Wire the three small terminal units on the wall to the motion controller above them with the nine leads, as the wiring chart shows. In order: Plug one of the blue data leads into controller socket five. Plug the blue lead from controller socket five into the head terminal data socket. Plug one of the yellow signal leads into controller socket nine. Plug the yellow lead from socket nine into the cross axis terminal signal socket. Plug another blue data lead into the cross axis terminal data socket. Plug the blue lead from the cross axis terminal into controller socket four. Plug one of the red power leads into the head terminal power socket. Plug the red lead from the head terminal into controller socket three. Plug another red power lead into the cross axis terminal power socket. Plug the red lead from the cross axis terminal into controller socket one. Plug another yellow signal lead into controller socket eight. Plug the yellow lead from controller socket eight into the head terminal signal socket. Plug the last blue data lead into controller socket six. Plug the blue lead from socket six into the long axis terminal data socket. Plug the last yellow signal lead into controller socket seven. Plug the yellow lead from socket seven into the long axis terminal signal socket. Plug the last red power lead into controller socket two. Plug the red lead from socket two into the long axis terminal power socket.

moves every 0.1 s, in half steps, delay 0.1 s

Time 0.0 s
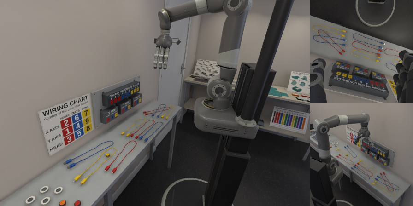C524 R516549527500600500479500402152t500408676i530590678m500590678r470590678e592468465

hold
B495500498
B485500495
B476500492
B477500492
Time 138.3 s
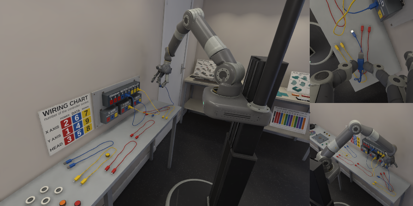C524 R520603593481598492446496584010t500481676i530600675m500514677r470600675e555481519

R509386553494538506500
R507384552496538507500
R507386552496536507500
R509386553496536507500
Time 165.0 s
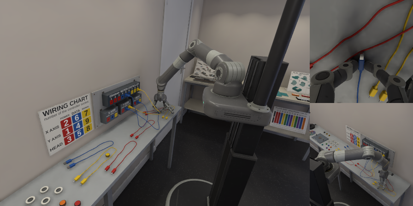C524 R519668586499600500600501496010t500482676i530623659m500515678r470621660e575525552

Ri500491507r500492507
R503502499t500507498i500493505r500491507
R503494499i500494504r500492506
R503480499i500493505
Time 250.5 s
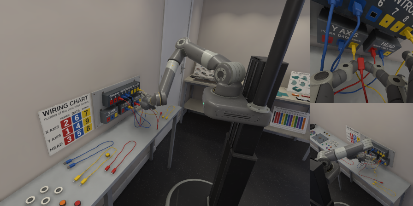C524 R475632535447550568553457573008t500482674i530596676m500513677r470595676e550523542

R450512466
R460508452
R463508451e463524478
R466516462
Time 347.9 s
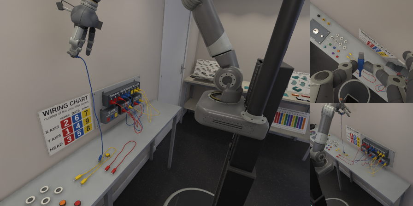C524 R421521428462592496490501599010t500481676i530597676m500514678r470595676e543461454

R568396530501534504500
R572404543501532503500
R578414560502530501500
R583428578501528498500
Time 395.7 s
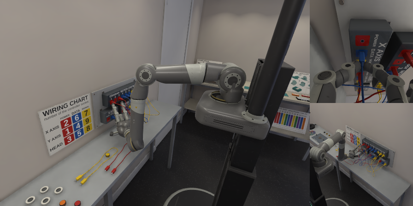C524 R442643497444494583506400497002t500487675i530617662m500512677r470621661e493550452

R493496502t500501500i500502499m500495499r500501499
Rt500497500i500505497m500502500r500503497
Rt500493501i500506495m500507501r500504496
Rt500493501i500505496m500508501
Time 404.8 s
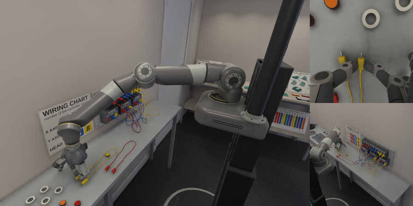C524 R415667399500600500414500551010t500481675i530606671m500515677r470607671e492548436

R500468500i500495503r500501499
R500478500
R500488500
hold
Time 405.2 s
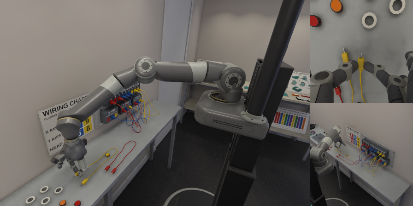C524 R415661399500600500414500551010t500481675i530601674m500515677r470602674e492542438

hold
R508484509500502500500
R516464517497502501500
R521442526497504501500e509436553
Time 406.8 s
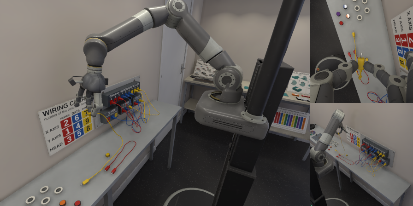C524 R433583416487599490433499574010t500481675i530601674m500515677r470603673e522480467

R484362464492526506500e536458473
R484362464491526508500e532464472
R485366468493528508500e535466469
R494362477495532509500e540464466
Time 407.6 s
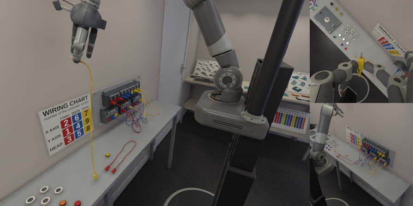C524 R431521408468594493477499597010t500481675i530601674m500515677r470603673e542461453

R543384555500546506500
R549392572501546504500
R555404584501542503500
R561422601502536501500
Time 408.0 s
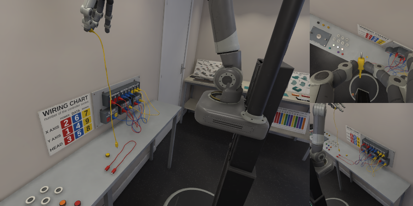C524 R441495421462592505513500599010t500481675i530601674m500515677r470603673e558453446

R567440615501532498500
R571458627501524498500
R572472633501518496500
R573486636500514494500
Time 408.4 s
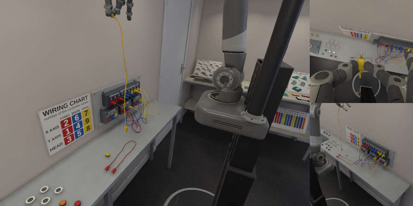C524 R457483447463592513534501594010t500481675i530601674m500515677r470603673e575449441

R574496640500512492500
R572500644500510492500
R572500646500510494500t500507497m500491497
R567502647499510496500
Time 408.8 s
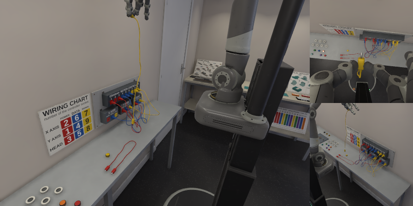C524 R474481477468594515542500591010t500481675i530601674m500515677r470603673e584448437

R563506647501508498500
R556512649502506501500
R550514650503506503500
R546516648505506506500
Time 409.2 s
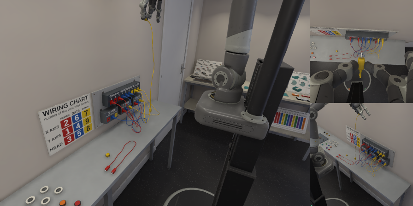C524 R488483510469594516547500588010t500482675i530601674m500515678r470603673e584448440

R544518648506504506500
R543518650506504508500
R543516650506506508500
R543518650506506508500e487514576
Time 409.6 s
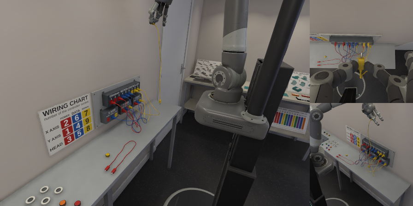C524 R498486543464591520550500587010t500482675i530601674m500515678r470603673e580449451

R540520649506504508500
R540526649506506508500
R534538640506506508500
R528550626506506506500
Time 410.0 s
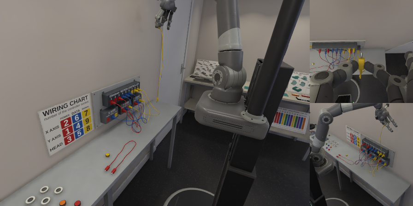C524 R506490572461589524552500585010t500482675i530601674m500515678r470603673e577454470

R520562611506506506500
R512572596505506506500
R507582584505506506500
R501588571505506504500
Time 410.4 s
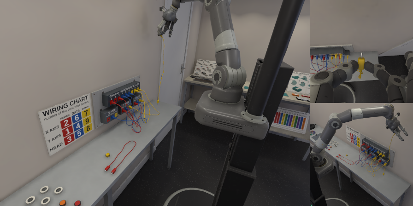C524 R512506600458587528556500583010t500482675i530601674m500515678r470603673e575462488

R497590562503508503500
R496592553501508503500e500530540
R496594545502506501500
R493588523
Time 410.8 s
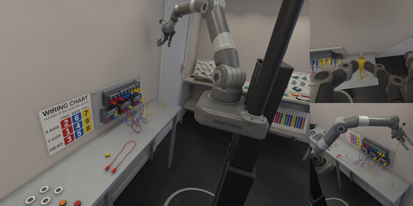C524 R512527614459586531560500580010t500482675i530601674m500515678r470603673e574469498

R490582499499502497500
R486578471494502498500
R479576452490502499500
R475570433484500503500
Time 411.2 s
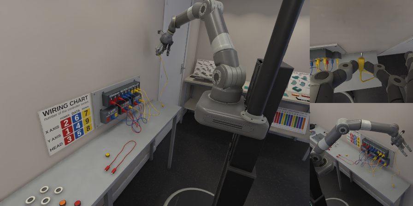C524 R510546612460587528561502579010t500482675i530601674m500515678r470603673e573472501

R471568418481500509500
R469568411478500510500
R467566410476498509500
R464566413476498509500
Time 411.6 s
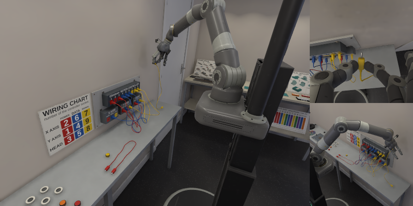C524 R503561593455588515560518578010t500482675i530601674m500515678r470603673e574469498

R461568423476498509500e506510514
R453568443481498509500
R444566470486498506500
R436560491491498503500
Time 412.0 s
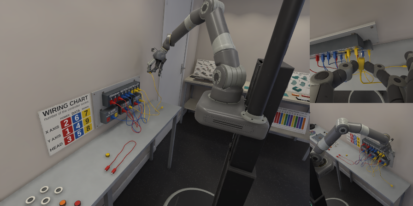C524 R495574579449586503558532575010t500482675i530601674m500515678r470603673e574471501

R436550509495500503500
R444540518
R453532523
R467524519
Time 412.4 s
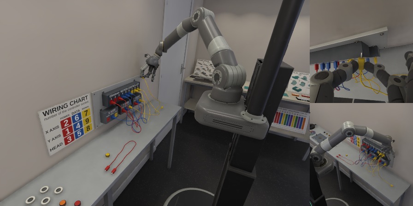C524 R481586580448585497557537574010t500482675i530601674m500515678r470603673e566481509

R477516512
R490506505
hold
hold
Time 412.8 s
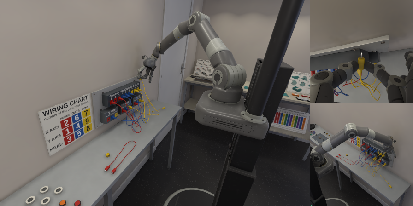C524 R476590583448585498557537574010t500482675i530601674m500515678r470603673e562487512

hold
hold
hold
hold
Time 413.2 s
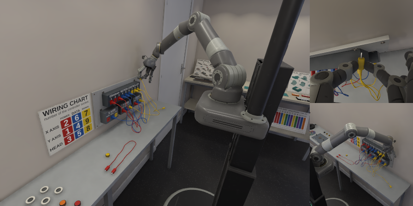C524 R476590583447585498557537574010t500482675i530601674m500515678r470603673e562487512

hold
hold
hold
hold
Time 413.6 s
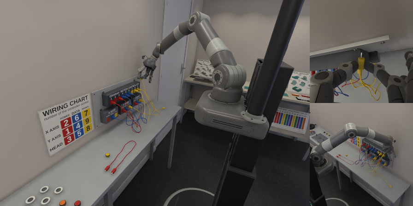C524 R476590583447585498557537574010t500482675i530601674m500515678r470603673e562486512

hold
hold
hold
hold
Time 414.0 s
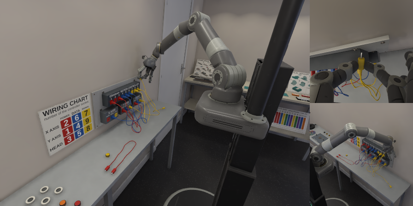C524 R476590583447585498557537574010t500482675i530601674m500515678r470603673e562486512

hold
hold
hold
R499508497499500502500t500505499
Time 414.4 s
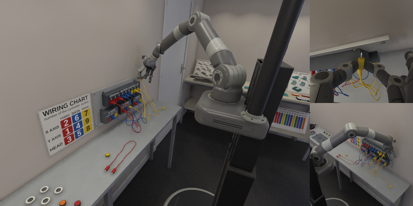C524 R476590583447585498557537574010t500482675i530601674m500515678r470603673e562486512

R495516494m500491497
R495516494m500492497
R497512497t500505498
R496508499500502500500
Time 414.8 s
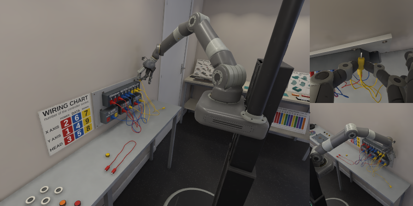C524 R475593582447585498556537574011t500481675i530601674m500515678r470603673e562487513

R496504501
R494506500m500493497
R493506502m500493498
R494508500503502505500
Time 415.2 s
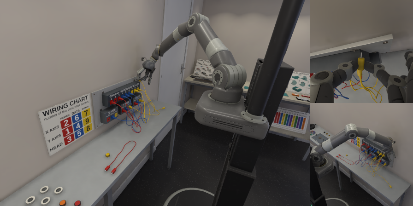C524 R474594583447585498557537573011t500481675i530601674m500515677r470603673e561488513

R496508499509504511500
R501506496514510521500
R502506494520514529500
R504506495521514527500
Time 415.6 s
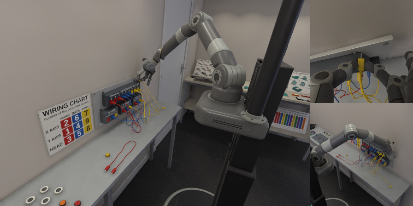C524 R473595583437578508556538573011t500482675i530601674m500515678r470603673e567487514

R504508495518514524500
R501510496516512522500
R501508496514510521500
R501504496514510521500
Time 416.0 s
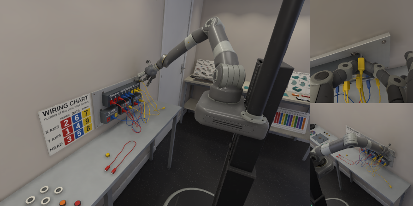C524 R473597582427564525557537573010t500482675i530601674m500515678r470603673e587492520

R501504498514510521500
R500504500514510521500e594634534
R500502500514510521500
R499502497514510521500
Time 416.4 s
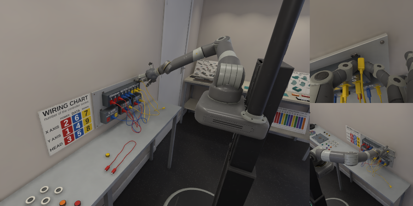C524 R473597582421549536557537573010t500482675i530601674m500515678r470603673e610516529

R498502499514510521500e549632505
R500502500510506516500
hold
hold
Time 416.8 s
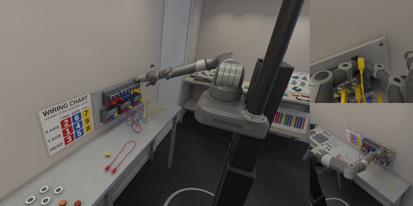C524 R473597582418537544557537573011t500482675i530601674m500515678r470603673e621540531

hold
R498500499
hold
hold
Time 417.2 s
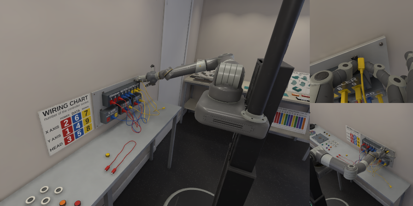C524 R473597582418536544557538573011t500482675i530601674m500516678r470603673e621541530

R510492495t500507498i500502499m500487495r500506496
R523486488501500498500t500516493i500504497m500473487r500508494
R534478479501502490500t500526487m500459476r500508495
R538478472502502482500t500529485i500501499m500456472r500505496
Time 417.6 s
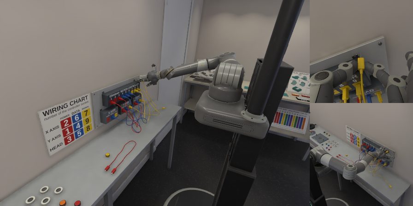C524 R476595580419538545557537573009t500482675i530602673m500514678r470605672e624539530

R530486470503504471500t500529485i500496502r500503498e480380483
R521496473503506463500i500494503e449372482
R513500473503506457500e426366477
R513500471502510454500i500495502e411368468
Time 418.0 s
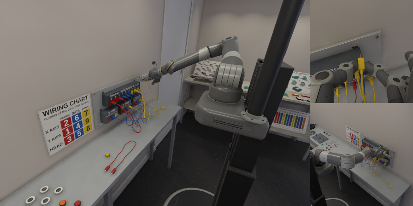C524 R483593573431554548566521572008t500483674i530599674m500514678r470606672e620516526

R516500469500512452500e400376458
R516500469498514451500e386384448
R514500469496516451500e381400444
R511498470496518453500e388428450
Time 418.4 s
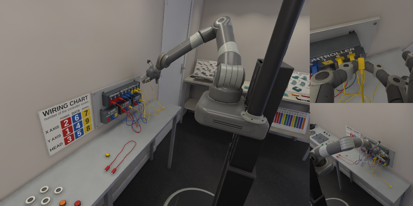C524 R487594567458573553576497565008t500483674i530596676m500514678r470606672e600490518

R511498472495520455500e398458464
R511504470496522451500e397484474
R511508466498524447500e387502479
R504512459508518448500e381514480
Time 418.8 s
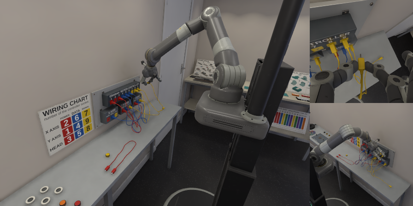C524 R491595562488583555579475555008t500483674i530596676m500514678r470606672e578480511

R495518456521508452500
R487522460533494460500
R480524469542476471500
R479524474546462481500
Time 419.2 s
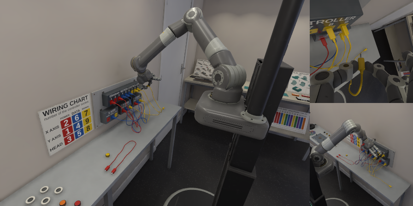C524 R491598553519573566568442545008t500483674i530596676m500514678r470606672e553484506

R478526476546454487500
R477526480545450491500
R476526482542448492500
R476526482540448494500e453552502
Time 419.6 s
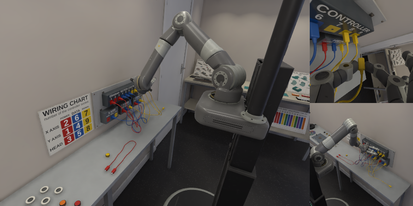C524 R485604549496541591544419539008t500483674i530596676m500514678r470606672e538490501

R478528485538446493500e460560513
R471530491533450494500e466564515
R462534501526462498500
R460532508515476498500
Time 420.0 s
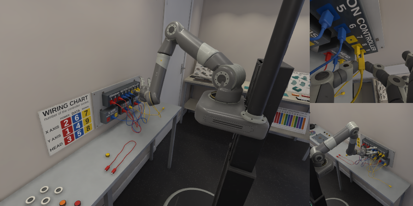C524 R478609547463518591526408529008t500483674i530596676m500514678r470606672e529502502

R467524511507488498500
R481512507
R493506502
hold
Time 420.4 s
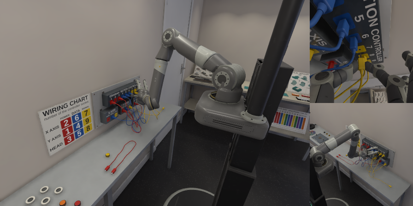C524 R472614548456513589523406525008t500483674i530596676m500514678r470606672e526510504

hold
hold
hold
hold
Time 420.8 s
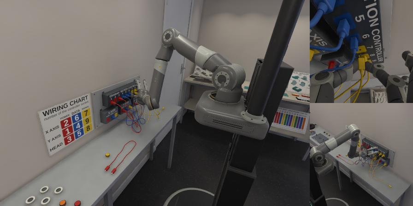C524 R472614548456514589523406526008t500483674i530596676m500514678r470606672e526510504

hold
hold
hold
hold
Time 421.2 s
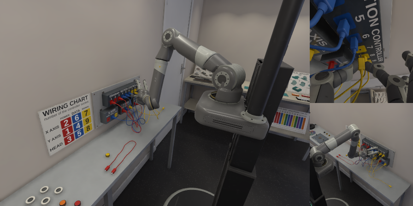C524 R472614548456514589523406526008t500483674i530596676m500514678r470606672e526510504

hold
hold
R497500501501496503500
R494500505501494503500
R494502506501492503500
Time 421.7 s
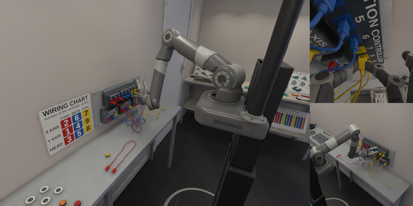C524 R472614549455513588523406526008t500483674i530596676m500514678r470606672e526510504

R494502505501492503500
R494500505
R490500505500496500500
R490500505
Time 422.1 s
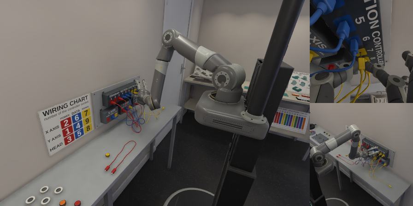C524 R470614550451512586523406526008t500483674i530596676m500514678r470606672e526511505

R490500505
R490498505
R488498505
R486498506
